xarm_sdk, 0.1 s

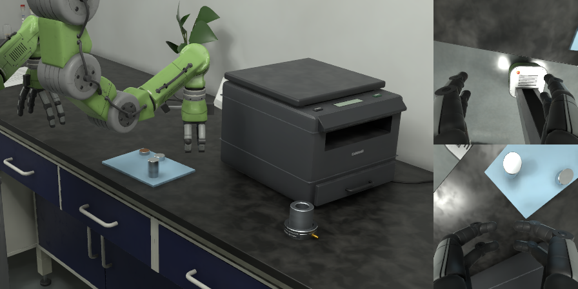R 516 -184 911, 0 0 -100, 72 69 0, 24, tips 18 -20 131, 18 20 130, -18 20 131, -18 -20 131. L 360 279 940, 0 0 -100, 0 -100 0, 126, tips 18 74 147, 18 -74 147, -18 -74 147, -18 74 147. Base. Camera -860 -1364 1630, 73 58 -36, 63 -78 2
right.set_servo_cartesian([515.8, -184.3, 911.4, -179.8, 0.1, 133.7])
right.set_gripper_position(161)
right.move_thumb(18.0, -20.1, 130.6)
right.move_index(18.4, 19.7, 130.4)
right.move_middle(-18.4, 20.2, 130.6)
right.move_ring(-18.4, -19.6, 130.6)
left.set_servo_cartesian([360.0, 278.6, 939.9, -180.0, 0.1, 0.0])
left.set_gripper_position(850)
left.move_thumb(18.4, 74.0, 146.6)
left.move_index(18.4, -74.1, 146.5)
left.move_middle(-18.4, -74.1, 146.5)
left.move_ring(-18.4, 74.1, 146.5)
base.move(0.0, 0.0, 0.0)

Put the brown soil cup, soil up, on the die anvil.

right.set_servo_cartesian([524.7, -130.8, 911.7, -180.2, -0.1, 128.7])
right.move_thumb(18.0, -20.2, 130.5)
right.move_index(18.4, 19.8, 130.3)
right.move_middle(-18.4, 19.6, 130.4)
right.move_ring(-18.4, -19.5, 130.7)
left.set_servo_cartesian([359.9, 278.5, 940.0, -180.0, 0.1, 0.0])
base.move(0.1, 0.0, 0.0)
